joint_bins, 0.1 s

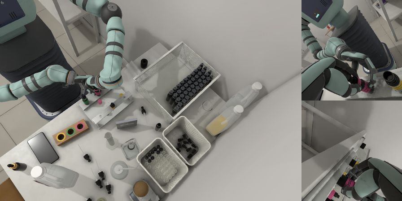R joints 43 8 -62 92 -15 -48 -6, 493 148 45, 95 3 -31, -4 100 0, 18, tips 13 22 105, 20 53 106, 5 53 105. L joints 77 45 -64 74 152 -115 -65, 499 146 90, 0 0 -100, 84 55 0, 15, tips 13 -26 105, 20 -55 105, 5 -53 106. Torso joints 187. Base. Camera 917 9 928, -23 32 -92, 66 74 9

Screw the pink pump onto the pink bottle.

128 128 128 128 128 128 128 6 128 129 127 128 128 128 128 128 128 128 128 128 128 128 128 128 53 128 129 128 128 127 128 128 127 128 128 128 128 128
